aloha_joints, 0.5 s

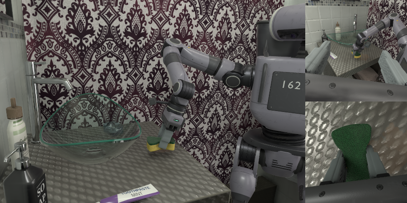R joints -27 114 8 119 -102 65 101, 382 -454 56, 17 -29 -94, -84 -54 1, 39. L joints 61 26 -8 131 -84 73 4, 318 69 422, 17 -98 -7, -98 -16 -11, 94. Torso joints 302. Camera 1082 -199 400, -89 -38 -25, -40 92 3
[1.062, 0.452, -0.144, 2.284, -1.469, 1.272, 0.067, 1.00, -0.470, 1.985, 0.147, 2.082, -1.774, 1.142, 1.766, 0.41, 0.302]

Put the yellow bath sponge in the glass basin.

[1.062, 0.452, -0.144, 2.284, -1.469, 1.272, 0.067, 1.00, -0.357, 1.990, 0.146, 2.085, -1.689, 1.214, 1.710, 0.40, 0.302]
